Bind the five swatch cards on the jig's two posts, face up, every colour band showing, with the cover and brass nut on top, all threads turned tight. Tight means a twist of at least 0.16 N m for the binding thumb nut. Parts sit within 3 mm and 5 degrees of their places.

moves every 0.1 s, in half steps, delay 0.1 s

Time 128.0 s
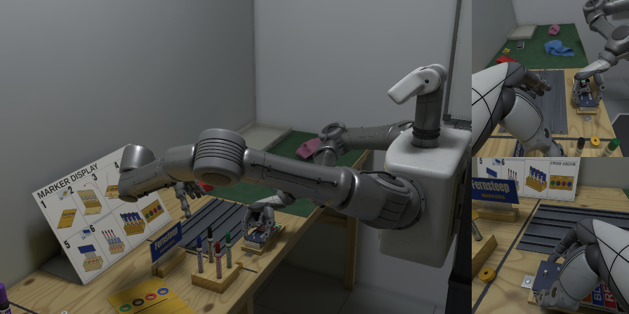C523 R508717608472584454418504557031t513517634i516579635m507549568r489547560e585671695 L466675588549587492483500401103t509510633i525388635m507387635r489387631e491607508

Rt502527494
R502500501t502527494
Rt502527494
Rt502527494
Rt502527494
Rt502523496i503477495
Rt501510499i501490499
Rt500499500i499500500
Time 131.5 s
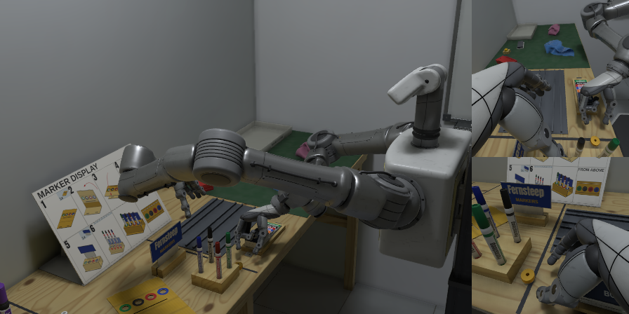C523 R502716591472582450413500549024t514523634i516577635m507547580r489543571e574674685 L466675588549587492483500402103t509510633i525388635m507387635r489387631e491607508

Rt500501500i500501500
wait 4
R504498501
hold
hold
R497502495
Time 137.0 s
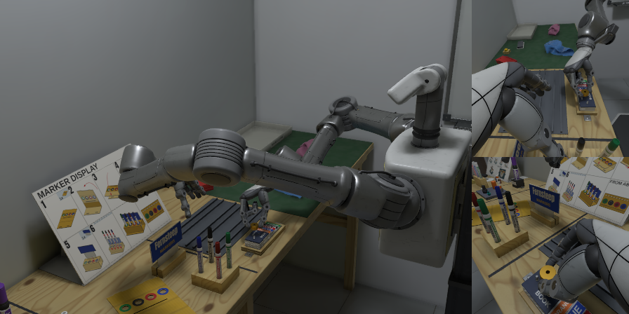C523 R509708613500582442400500499011t516532634i517569635m507548568r488546560e595651705 L466675588549587492483500401103t509510633i525388635m507387635r489387631e491607507

Rt500506499m500500502
Rt499506499r500499502
Rt499506499
R502500499t499506499
R502500494t499506498
R501500490t499506498
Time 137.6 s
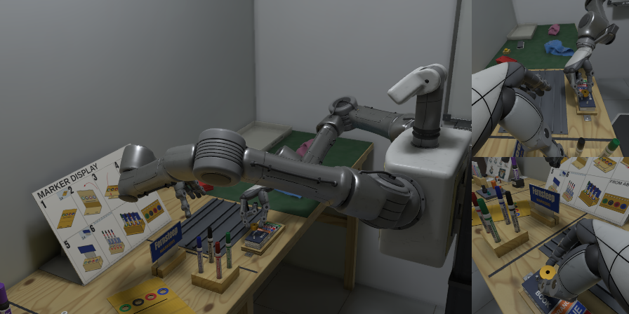C523 R509709613500582442400500500011t515532635i517570635m507548570r489545562e595651705 L466675588549587492483500402103t509510633i525388635m507387635r489387631e491607508

R501500490t499506498
R503500490t499506499e491498495
R503500488t499506499
R501500488t499506499
R501500488t499506498
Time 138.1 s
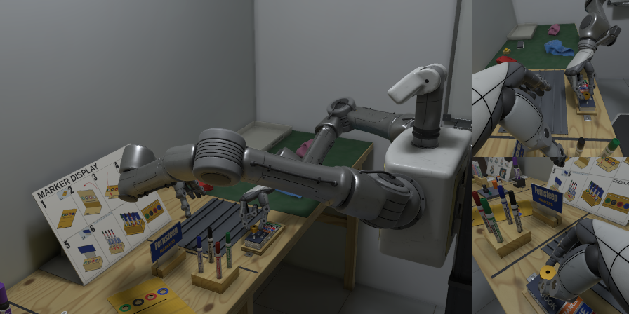C523 R508709610500582442400500500011t515532634i517570635m507548570r489545562e593652704 L466675588549587492483500401103t509510633i525388635m507387635r489387631e491607507

R503500490t499506498
R502502492t499506498
R502502494t499506499
R503504497t499506499
R502504499t499506499
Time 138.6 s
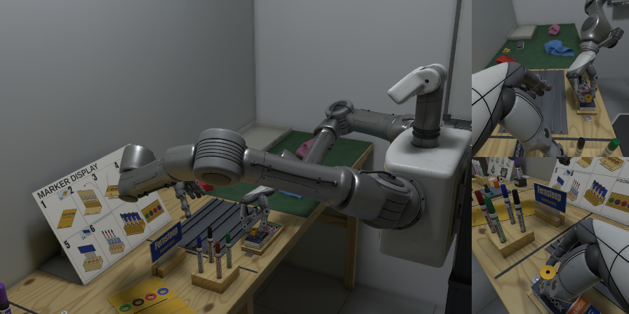C523 R508710608500582443400500500011t516532634i517570635m507548570r489545562e592654703 L466675588549587492483500402103t509510633i525388635m507387635r489387631e491607507

R502504501t499506499
R502502501t499506498
R502502499t499506498
R502502499t499506498
R502504501t499506499
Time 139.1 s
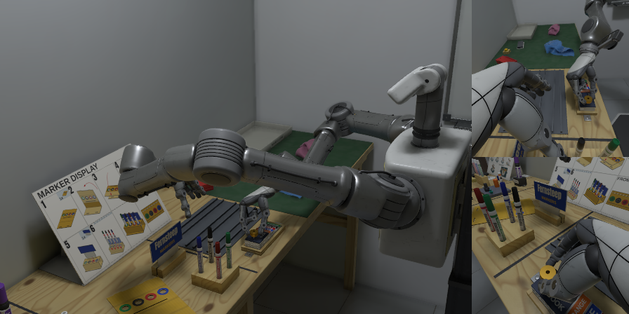C523 R508711608500582442400500500011t516532634i517570635m507548570r489545562e592655703 L466675588549587492483500401103t509510633i525388635m507387635r489387631e491607507

R502504501t499506499
R504504499t499506499
Rt499506499
R502500501t499506498
Rt499506498
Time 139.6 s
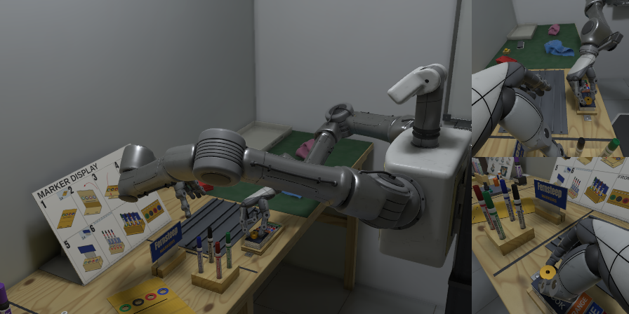C523 R508713608500582443400500500011t516532634i517570635m507548570r489545562e592657703 L466675588549587492483500401103t509510633i525388635m507387635r489387631e491607507

Rt499506498
Rt499506499
Rt499503499i500497499
Rt500500501i500499500
Rt500499500i500501500
hold
Rt500499499i500501500
Ri500501500
Rt499495500i500505500
Rt499495500m500499505r500499504
Rm499500506r500499506
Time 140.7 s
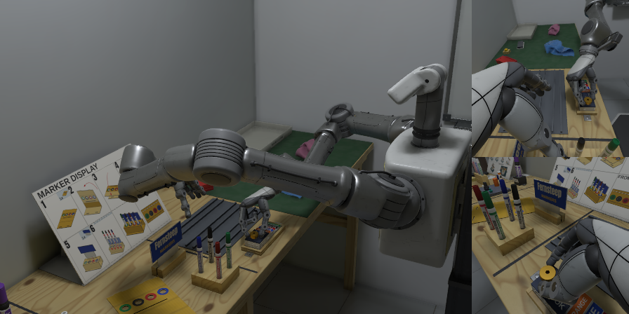C523 R508713608500582442400500500017t515528634i517574635m507548570r489545563e592656703 L466675588549587492483500401103t509510633i525388635m507387635r489387631e491607507

Rm499500507r500499506
Rt500499500m499499506r501499505
Rm500499504
Rm500500502
Rm500500501r500500501
hold
Rm500500501
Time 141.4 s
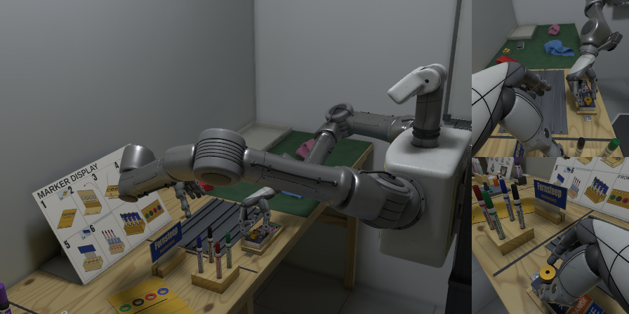C523 R508713608500582442400500500021t514525634i517577635m507547580r490544571e592656703 L466675588549587492483500401103t509510633i525388635m507387635r489387631e491607507

Lr500509501
Lr499540495
Li501500500r500566467
Lr500557446
Lr502528451
Lr501506473
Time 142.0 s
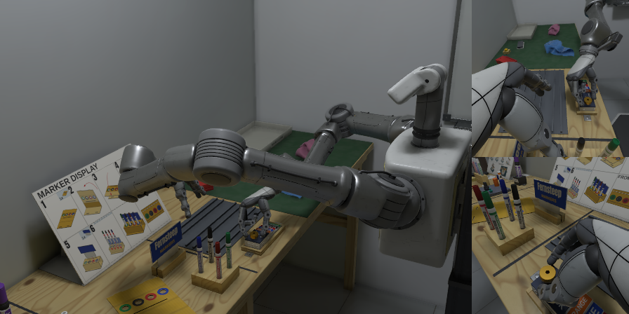C523 R508713608500582442400500500021t514525634i517577635m507547580r489544571e592656703 L466675588549587492483500401103t509510633i526388635m507387635r489456590e491607507

Lr501500490
Lr500500495
R504494501 L508502502499500502500t501495501i500504501m500504500r500499497
R505488504 L517506505501498504500t501491501i500508501m500507500
R511482518498500499500 L532516511501494511500t502489500i500510500m500510500e500508477
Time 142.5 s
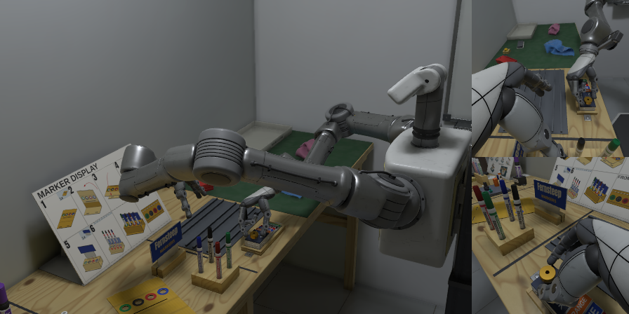C523 R508712608500582442400500500021t514525634i517577635m507547580r489544571e592656703 L467675588548587492483500401101t509507634i526390636m506389635r489457572e491607507

R523480536496502501500 L549526518501492517500t502490500i500510500m500510500e501516461
R534486556494502500500t500503500i499497500 L561536526503490524500t502491500i500509499m500511500e505508462
R542494572490504499500t501507500i499493500 L574544532504488528500t502490500i500510500m500511500e508494471
R544500577490504499500t502510500i500490500 L581548536504486530500t502489500i500511500m500511500
R545502575489504501500t502511500i501489500 L581550536502486530500t502489500i500511500m500511500
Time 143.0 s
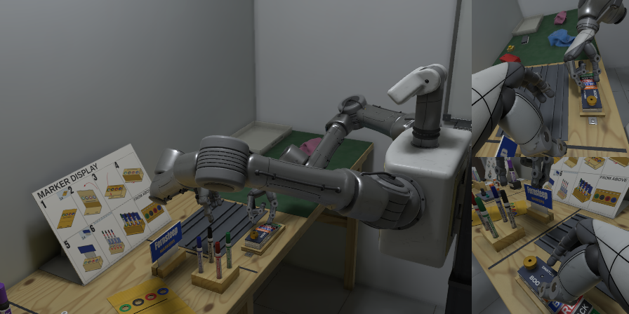C523 R516709621499578438400500502015t515529634i516573636m507547580r489544571e604651709 L481685595531595497492499400068t512491634i526407635m506406635r489456572e493606498

R536510562492502500500t500502499i501497499 L579550535502486530500t502490500i500511500m500511500
R525520545494502500500t500506498i501492498m500500498r500500498 L580550534502486530500t502491500i500511500m500511500
R514526525t500500501i500498500m500501500r499500500 L574548532500488527500t501492500i500505500m500505500
R507532510t500501501m500500501r500500501 L563546527500490523500t500498500i500504500m500505500
R502530501t500501501i500500501m500500501r500500501 L548542520500494515500t500498500i500502500
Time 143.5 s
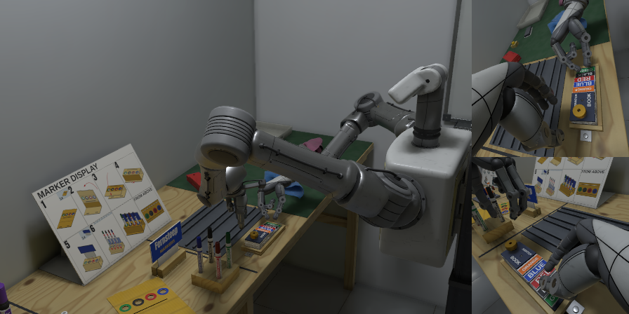C523 R523713634497575433400499504002t516537634i517563635m507547579r489543570e620651714 L501699604506600500504500400039t514477634i526421636m506420635r489456572e496596509

R501524496t500503499i500497499 L533538514500496508500t500498499i500504499r500500499
R501514496t501509497i502491497m500500497r500500497 L523534507t501488497i499508498m500506498r500500497
R501506496t500501500i500501500m500500499r500499500 L517530505t500499500i499500500m501500500r500501500
R501502498i499503501m500500501r500500501 L512526503t500496500i500501500m500503499r500501500
R501500498t499496502 L508522502t499505502i501496501m500497501r500500502
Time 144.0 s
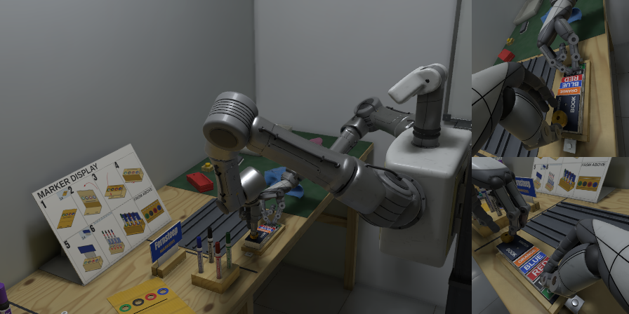C523 R523718633497575433400500504000t517542633i518559634m507547579r489543570e620655713 L508709607500600500507500400029t515471633i525426635m507425635r489457570e497593525

Rm500500501 L504516499
Rt499496501i500501501 L501510498
L501504498
Rt499496501 Lt500501500
Rt499496501
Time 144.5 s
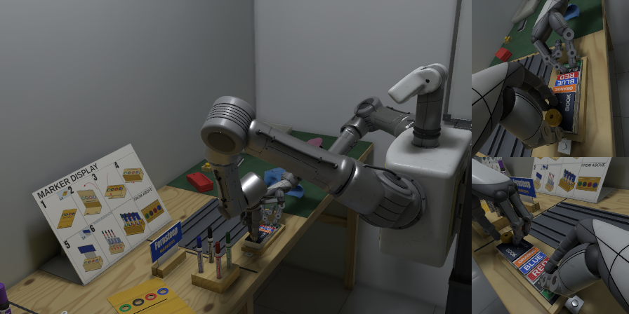C523 R523718634497575433400499504000t517539634i517562636m507547580r489543572e620655713 L508713607500600500507500400035t514475634i526424635m507423635r489457572e495596528

hold
Ri499501500
Ri499502500
Lt501496500i500503500m500503500
Rt499496501 Lt501493500i500507500m500507500
Lt502490500i500510500m500510500
Lt501493500
Lt500496499i499500500m500500499r500500499
Lt501491497i499500499m500500498r500500497
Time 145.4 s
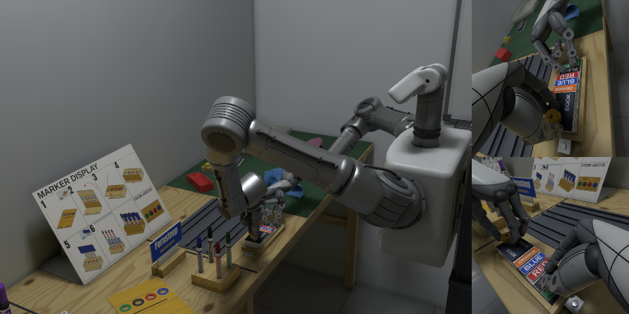C523 R523718634497575433400500504000t517538634i517563635m507547581r489543572e620655713 L508713607500600500507500400020t515469635i526433635m507431635r489457572e495596528

Lt501485495i499503498m500503497
Lt501485495r500500497
L502498501502510501500t501484495i499506498m500507498r500500497
L502498501502524501500t501485496r500500497
L504498501500544500500t501485496r500500497
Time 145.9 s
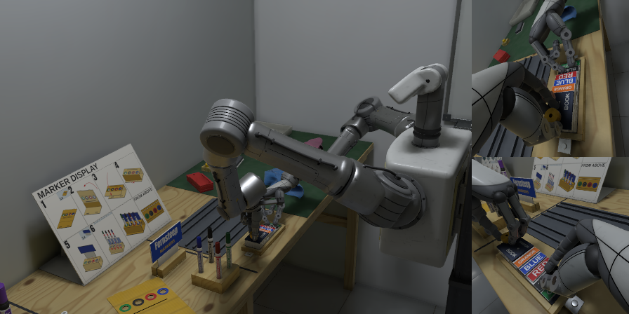C523 R523718634497575433400499504000t516538635i517563635m507547581r489543572e620655713 L508713607500600500502500400018t516467634i525433634m507432634r489456567e495598526

L504498501500566500500t501484496r500499497
L502498501500586500500t501483495i500504499m500505499r500499497
L500498500500600500500t501482495m500504499r500499497
L500498500501608498500t501483495r500499497
Rt500497500 L502498501501610498500t501483495
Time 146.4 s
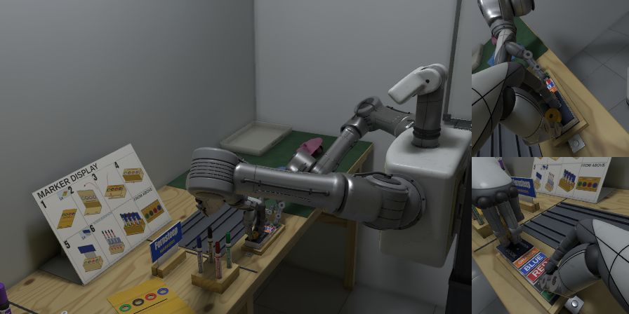C523 R523718634497575434400500504001t516538635i517563635m507547581r489543572e620655713 L508713607499600499435499424018t516467634i525433634m507432634r489455562e486619515

L504498501501610498500t501484495m500505498r500499498
Rt500498500 L504498501500612500500t501484495r500499499
L504498499498612499500t501484495
L506498500498612499500t501484495r500499500e518506611
L506498500498612499500t501484495
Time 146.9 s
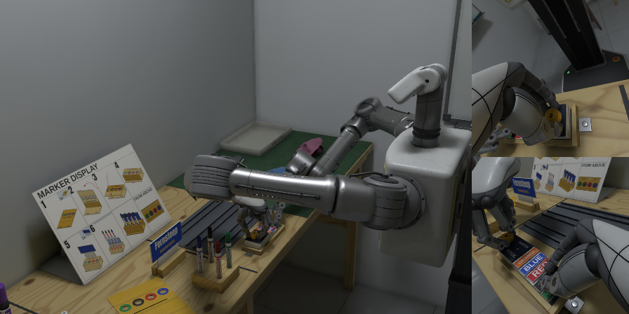C523 R522718634497575433400499504002t516537634i517562635m507547581r489543572e620655713 L508713607500600501401500516018t516467634i526433634m507432634r489454560e485631533

L504498499498610501500t501484495
Rt500499501i500503501 L505498497498610501500t501484495
L505498497499612502500t501484495
Rt500499501 L503500497499612502500t501484495e531474565
Rt500499500i499503500 L503500497498612501500t501484495
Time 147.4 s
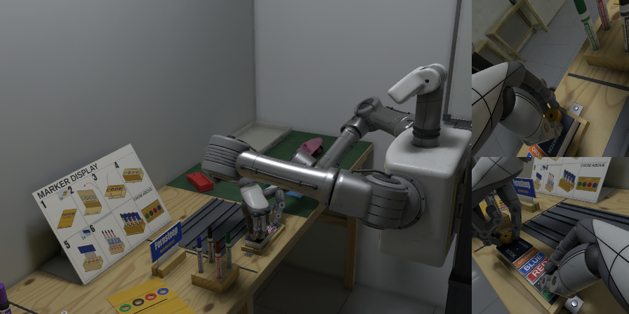C523 R523718634497574433400499504001t516538635i517563636m507547581r489543572e620655713 L508713607500600501462499592018t516467634i526433634m507432634r489453560e492628555

Ri499502500 L503498497498612501500t501484495
L503498497498610501500t501484495
L501500496499610502500t501484495e518456511
L501498496499610502500t501484495
L501498496498612501500t501485496m500506498
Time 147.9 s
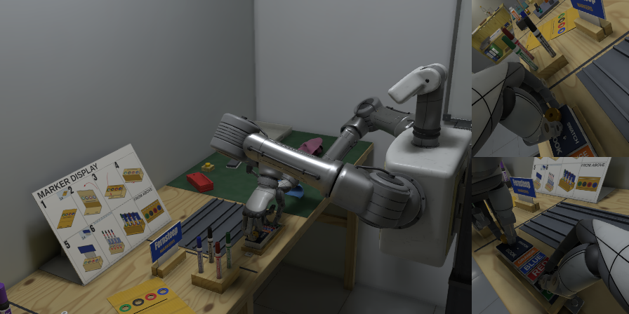C523 R523718634497574433400500504001t517539634i517564635m507547581r489543572e620655713 L508713607500600501559499581018t516467634i526433634m507432634r489453560e498617563

L499498496498612499500t501485496
Ri500500501 L499498496500612500500t501485496e496458457
L499498496502610501500t501485495
L501498498500610500500t501485495
Rt500498501 L501500498500612500500t501485495e485472423
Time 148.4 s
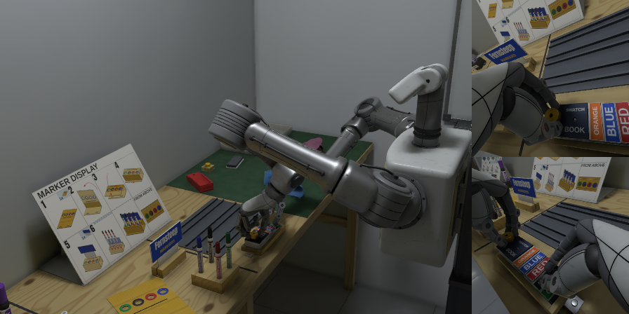C523 R523718634497574433400499504001t517538634i517563636m507547580r489543572e620655713 L508713607500600500600500492018t516466634i526433634m507432635r489453560e498606554

L501498498502606501500t501485495
Ri500501500 L501498498502594501500t501484495
L501498498502576501500t501485495
Ri500501499 L500498500502558501500t501484495m499506497e500484463
L500498500501536498500t501485495
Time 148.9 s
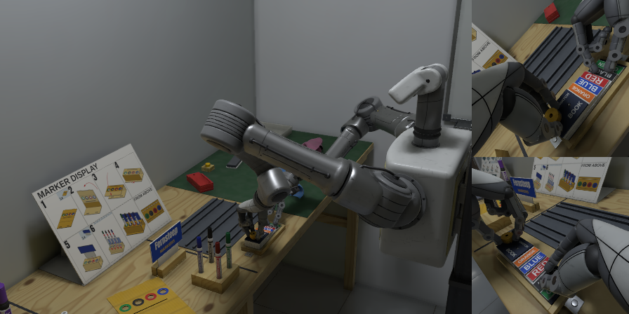C523 R523718634497575433400499504001t516538635i517563636m507547580r489543572e620655713 L508713607499600500560500420018t516467634i526433634m507432634r489453560e495600535

Ri500500499 L500498500501516498500t501484495
Lt501484495
Lt501484495
Ri500500501 Lt501484495
Lt501492498i499502499m500503499
Lt500501500i500501500m500501500
